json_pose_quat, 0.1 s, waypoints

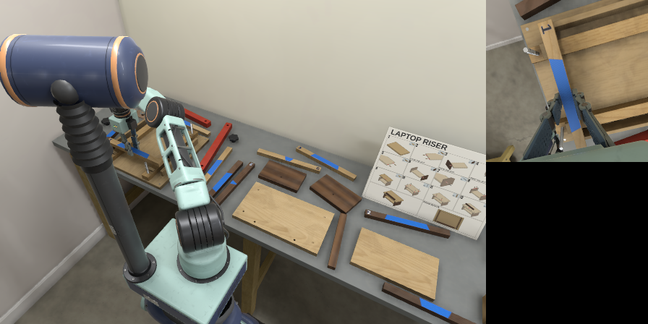R 352 590 93, 1 0 -100, 100 0 1, 25. Base. Camera -330 -310 991, 64 34 -68, 48 -88 2
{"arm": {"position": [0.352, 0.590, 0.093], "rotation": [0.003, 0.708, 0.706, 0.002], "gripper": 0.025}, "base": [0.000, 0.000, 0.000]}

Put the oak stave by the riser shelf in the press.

{"arm": {"position": [0.351, 0.590, 0.093], "gripper": 0.016}, "base": [0.000, 0.000, 0.001]}
